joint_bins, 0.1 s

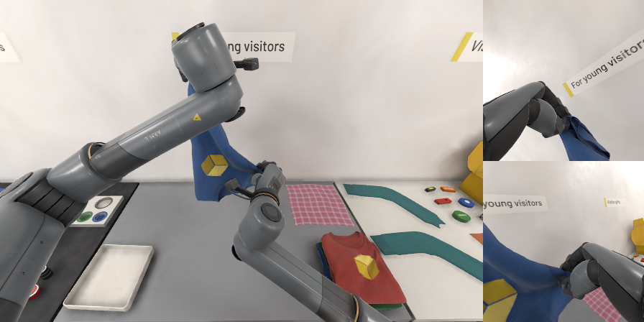R joints 23 21 -46 115 -41 -79 118, 594 -43 1105, 80 34 -50, 55 -75 37, 0, tips 17 44 121, 24 57 124, 6 56 124, -13 52 121. L joints 74 40 -44 106 4 -102 72, 655 111 1361, 66 19 -72, -65 -34 -68, 0, tips 14 -39 123, 24 -51 125, 6 -53 125, -13 -48 121. Torso joints 694. Base. Head 0 35. Camera 138 0 1466, 82 0 -58, 0 -100 0

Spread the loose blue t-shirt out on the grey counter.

130 134 131 134 138 130 115 1 128 128 128 128 128 128 128 128 128 128 128 128 123 132 133 133 133 131 123 0 128 128 128 128 128 128 128 128 128 128 128 128 128 128 128 128 128 128
